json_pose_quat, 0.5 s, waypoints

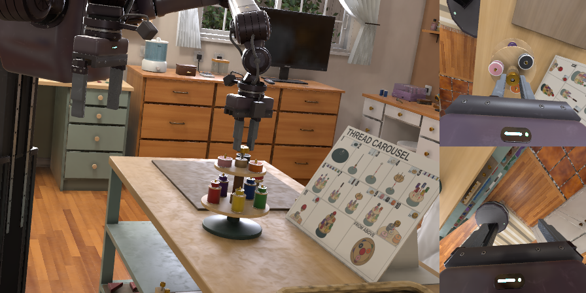R 367 -353 339, -1 0 -100, 0 -100 0, 110. L 510 120 216, 0 0 -100, 62 79 0, 28. Base. Camera 914 -1335 542, -30 93 -22, 94 33 13
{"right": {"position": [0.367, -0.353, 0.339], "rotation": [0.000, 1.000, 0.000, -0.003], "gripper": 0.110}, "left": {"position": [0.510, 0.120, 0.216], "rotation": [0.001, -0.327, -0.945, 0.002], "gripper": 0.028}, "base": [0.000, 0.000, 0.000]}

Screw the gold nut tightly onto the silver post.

{"right": {"position": [0.366, -0.353, 0.339], "rotation": [-0.001, 1.000, 0.000, -0.003]}, "left": {"position": [0.510, 0.119, 0.200], "rotation": [0.000, -0.327, -0.945, 0.002], "gripper": 0.001}}
